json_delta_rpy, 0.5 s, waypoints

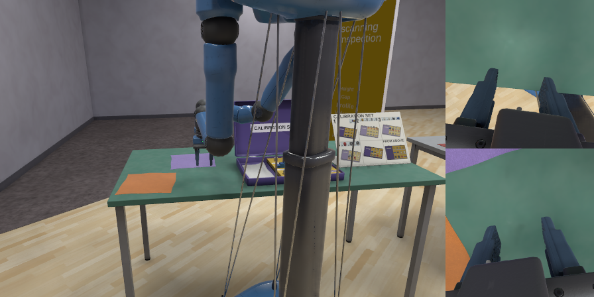R 553 -36 123, 0 0 -100, -57 -82 0, 51. L 396 73 122, 1 0 -100, -57 -82 0, 51. Base. Camera -736 832 594, 76 -58 -29, -61 -79 -1

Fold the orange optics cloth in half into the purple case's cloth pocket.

{"right": {"position": {"x": 0.9, "y": 0.5, "z": 0.1}, "rotation": {"roll": 0.3, "pitch": -0.1, "yaw": 0.1}}, "left": {"position": {"x": 0.0, "y": 0.2, "z": -0.4}, "rotation": {"roll": 0.3, "pitch": -0.1, "yaw": 0.1}}, "base": {"forward": 74.0, "left": 129.4, "turn_left": 0.0}}
